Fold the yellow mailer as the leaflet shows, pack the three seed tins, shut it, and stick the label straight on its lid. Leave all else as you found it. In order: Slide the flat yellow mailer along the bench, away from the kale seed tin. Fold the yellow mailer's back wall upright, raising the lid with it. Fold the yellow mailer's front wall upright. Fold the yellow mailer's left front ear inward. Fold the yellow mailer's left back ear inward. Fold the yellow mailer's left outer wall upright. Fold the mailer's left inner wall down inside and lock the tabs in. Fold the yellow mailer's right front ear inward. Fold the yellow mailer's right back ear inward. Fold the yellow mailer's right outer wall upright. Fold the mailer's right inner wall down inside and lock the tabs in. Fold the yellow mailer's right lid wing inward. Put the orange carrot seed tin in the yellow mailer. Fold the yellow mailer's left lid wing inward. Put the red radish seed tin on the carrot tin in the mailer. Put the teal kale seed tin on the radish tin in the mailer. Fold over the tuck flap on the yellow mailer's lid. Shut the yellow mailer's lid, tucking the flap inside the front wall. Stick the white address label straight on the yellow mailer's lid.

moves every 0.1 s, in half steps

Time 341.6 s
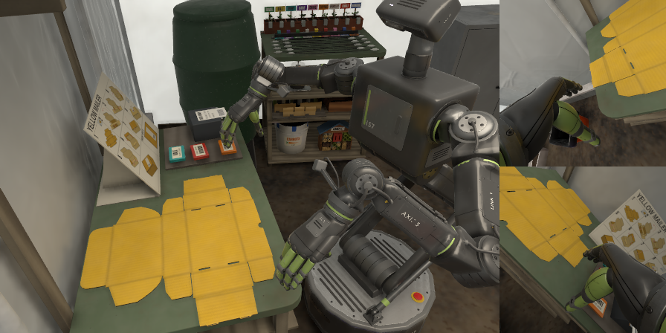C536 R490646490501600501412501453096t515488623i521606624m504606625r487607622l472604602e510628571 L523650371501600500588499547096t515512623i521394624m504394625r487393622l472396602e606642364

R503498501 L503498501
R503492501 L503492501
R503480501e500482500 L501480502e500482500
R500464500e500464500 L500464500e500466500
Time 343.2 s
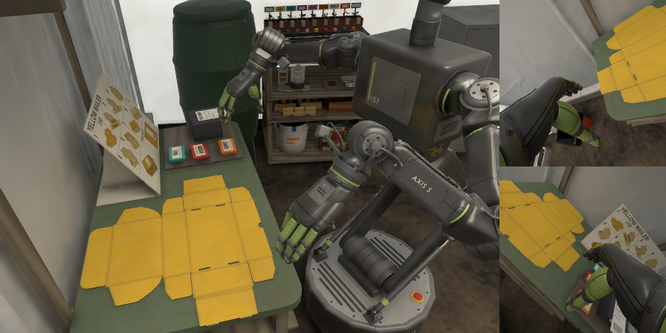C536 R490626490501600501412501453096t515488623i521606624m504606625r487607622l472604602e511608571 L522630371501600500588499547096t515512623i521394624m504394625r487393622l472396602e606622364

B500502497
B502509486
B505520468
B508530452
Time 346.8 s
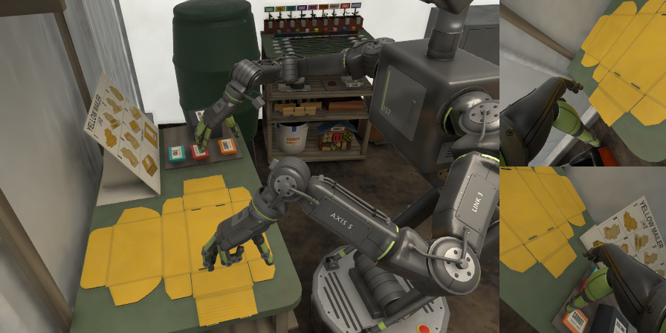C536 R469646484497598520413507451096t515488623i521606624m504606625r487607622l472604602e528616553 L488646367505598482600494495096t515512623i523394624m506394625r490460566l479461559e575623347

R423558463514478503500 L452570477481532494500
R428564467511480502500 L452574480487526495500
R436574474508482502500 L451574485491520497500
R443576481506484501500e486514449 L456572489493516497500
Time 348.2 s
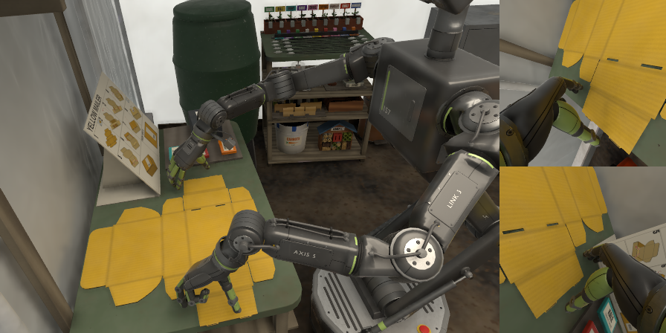C536 R447671476493596528424514436096t515488623i521606624m504606625r487607622l472604602e521621532 L472670362505596472595487473096t515512623i523394624m506394625r490460566l479461559e566627357

hold
L503496501
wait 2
R504504502 L503504501
R504514502 L504514499
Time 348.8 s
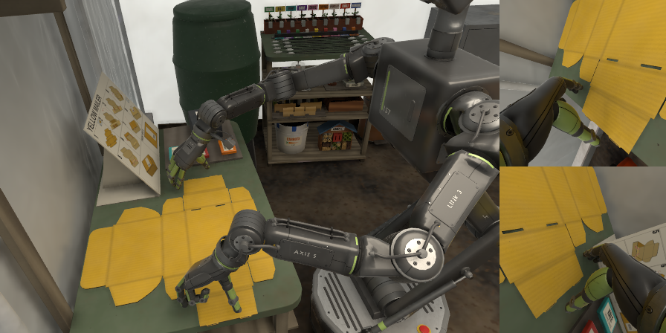C536 R447671476493596528424514436096t515488623i521606624m504606625r487607622l472604602e521621533 L472670361505596472596487473096t515512623i523394624m506394625r490460566l479461559e566628357

R504514502 L506516498
R503506501 L504508499
R503502501 L503502501
R503504501 L501502502
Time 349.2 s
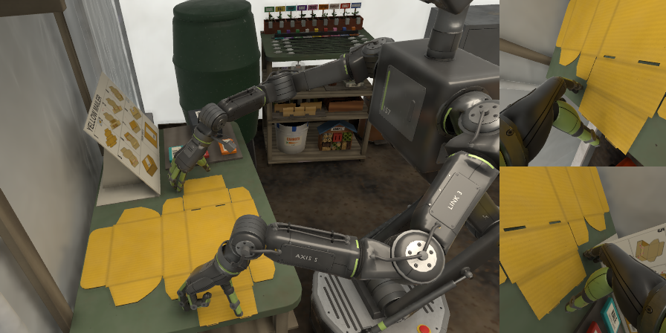C536 R448673476493596528424514436096t515488623i521606624m504606625r487607622l472604602e522623533 L473673361505596471595487473096t515512623i523394624m506394625r490460566l479461559e567629357

R501504502 L501502502
R501502502 L501502502
hold
hold
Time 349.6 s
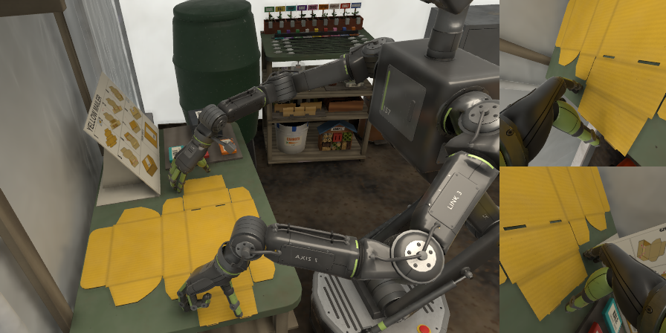C536 R448674476493596528424514436096t515488623i521606624m504606625r487607622l472604602e522623532 L473674361505596472596487473096t515512623i523394624m506394625r490460566l479461559e567629357

Li501500500
R503500501 L503500501
R503502501 L503502501
R503502501
R501504502 Li501500500
Li501500500
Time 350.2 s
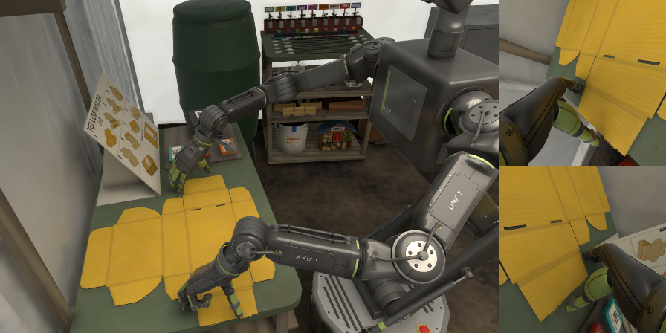C536 R448675476493596528424513436096t515488623i520606624m504606625r487607622l472604602e522623532 L473674361505596472596487473096t515512623i523394624m506394625r490460566l479461559e567629357

Ri501500500 L501502502
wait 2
R508502504 L508502502
R527502508 L528504505
R548502510 L548504510i502501500
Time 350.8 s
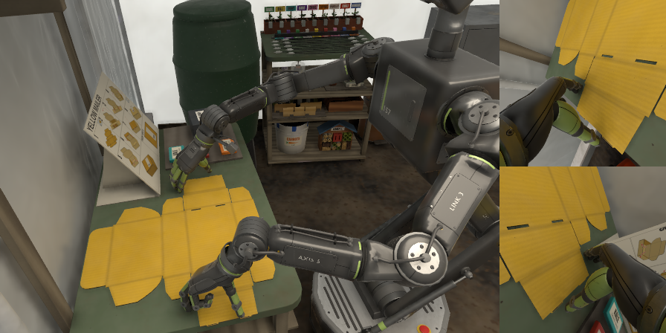C536 R450675476492596528424513436096t515488623i521608623m504607625r487607622l472604602e523624535 L475674362504596472596488473096t515512623i523392623m506394625r490460566l479461559e569630356

R562502513i502498501 L562502513i502503501
R565502516 L565502513i502504501
R565502516i501497501 L565504513i501505502
R564502514 L564504514499500496500i501507502
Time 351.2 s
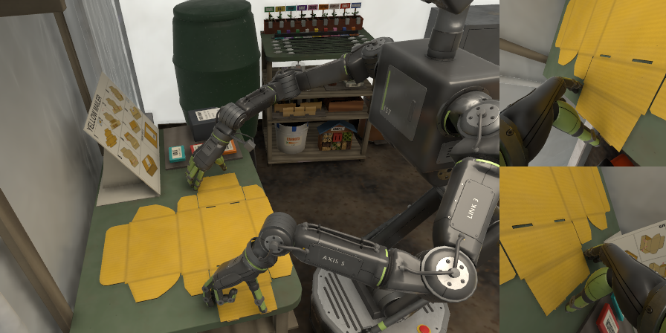C536 R463675479492596528424512436096t515488623i521608624m504607625r487607622l472604602e527626544 L487674364504596471596488473096t515512623i524392623m506394625r490460566l479461559e580633349

R564504514i501496501 L565504513i501508503
R564504514 L565506513i501509503
R565504516 L568506514i501510503
R565504516i501495502 L565506513i501510503
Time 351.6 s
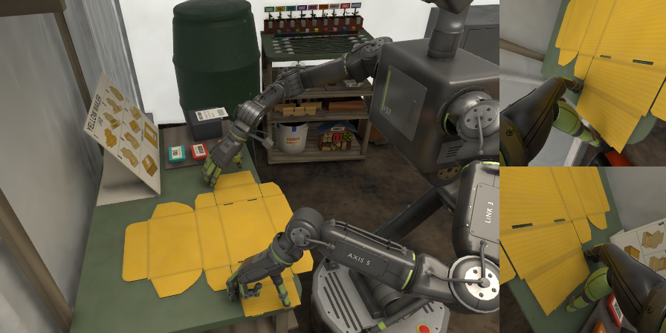C536 R476675482492596527424512436096t515488623i521608623m504607625r487607622l472604602e532628552 L500674367504596471596488474096t515512623i524395624m506394625r490460566l479461559e590633344

R561504514 L562506513i501510502
R551504511i501494502 L553506510i501509502
R530504508i501494502 L532508504i501508502
R512504504i501494502 L514508503i501510503
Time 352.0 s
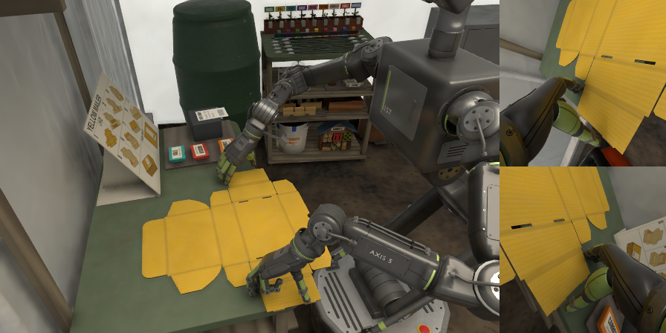C536 R485675484492596527424512436096t515488623i521607624m504607625r487607622l472604602e536628557 L510674369503596471596489474096t515512623i523398625m506394625r490460566l479461559e597632341

Ri501494502
Ri501492502 Li501510502
Ri501492502 Li501508501
R504498499i501491502 L504500499i502507501
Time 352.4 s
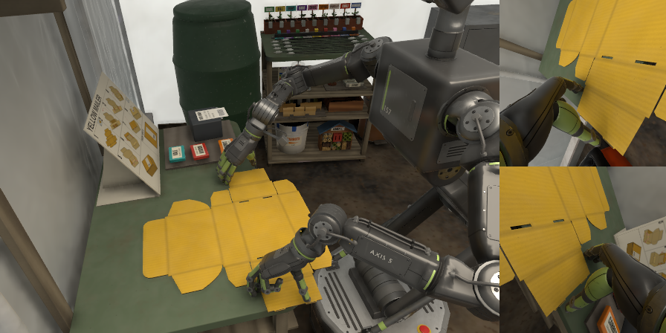C536 R485675484492596527424512436096t515488623i521606624m504607625r487607622l472604602e536628557 L510674370504596472596489474096t515512623i523399626m506394625r490460566l479461559e597632341

R504478495502500499500i501490503 L499476498499500496500
R511464480497500499500i501491503 L488454496505496497500
R532470451490502502500i500502500 L472450495518490502500i500496500
R553486429486504505500i500508498 L463464496528486505500i499492499
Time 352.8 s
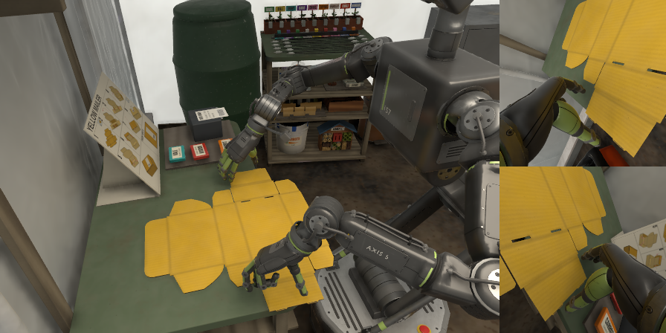C536 R488670478492597524424509436096t515488623i522597627m504607625r487607622l472604602e534628555 L507667369505597478597489476096t515512623i525404627m506394625r490460566l479461559e594631341

R561496419485506506500i499509498 L462478495531484506500i499490498
R562498418483506507500 L464488493531484506500
R561500419483504507500e496534452 L464494493532484507500
R561500419482504505500 L465496495532484507500
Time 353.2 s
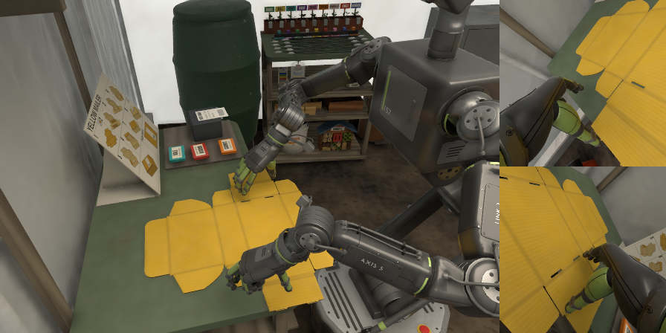C536 R501670460488598512421498439096t515488623i521604625m504607625r487607622l472604602e534636545 L498664368502600502599498487096t515512623i524396625m506394625r490460566l479461559e592632343

R559500420482504505500 L467496494532484507500
R560500422482504505500 L467498494532482507500
R560500422483506507500 L468498493530482508500
R557500424483504507500e511536432 L468498496530484508500
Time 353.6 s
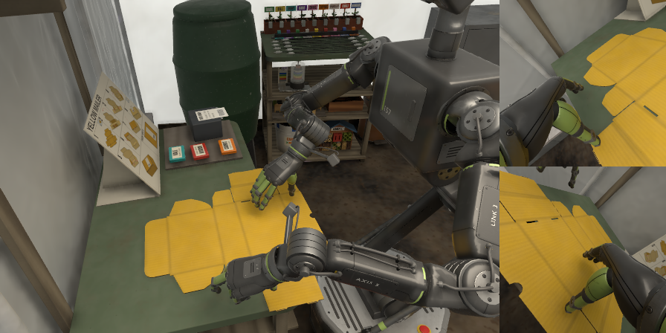C536 R514670442484599499419486443096t515488623i521604625m504607625r487607622l472604602e535645531 L490664368495597525600505500096t515512623i524396625m506394625r490460566l479461559e590635345

R546500436486502505500e509526443 L469500494532484507500
R534500454490502502500e509518457 L468502496532484507500
R517498479494502502500 L469502494531484506500
L469502494531484506500
